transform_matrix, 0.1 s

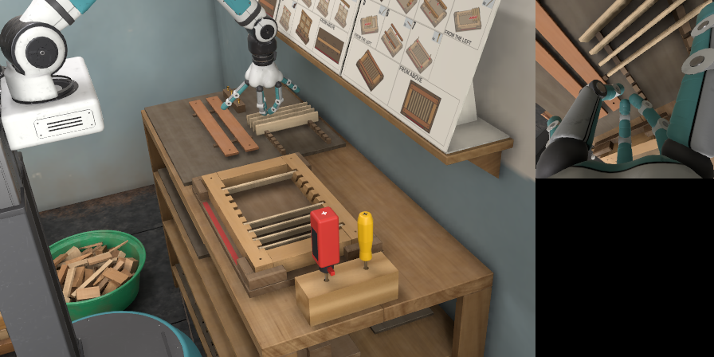R 631 179 114, 1 13 -99, 1 -99 -13, 14, tips 0 -15 147, 113 -36 129, 9 12 146, -8 12 146, -113 -36 129. Base. Camera 106 -1463 882, 26 83 -50, 94 -34 -8
matrix: 1.000 0.014 0.014 0.631 0.012 -0.991 0.133 0.179 0.015 -0.133 -0.991 0.114; gripper: 0.014; thumb: 0.000 -0.015 0.147; index: 0.113 -0.036 0.129; middle: 0.009 0.012 0.146; ring: -0.008 0.012 0.146; little: -0.113 -0.036 0.129
base: 0.000 0.000 0.000

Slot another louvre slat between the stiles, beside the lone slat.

matrix: 1.000 0.005 0.016 0.649 0.004 -0.996 0.088 0.210 0.017 -0.088 -0.996 0.089; middle: 0.008 0.012 0.146; ring: -0.008 0.012 0.147
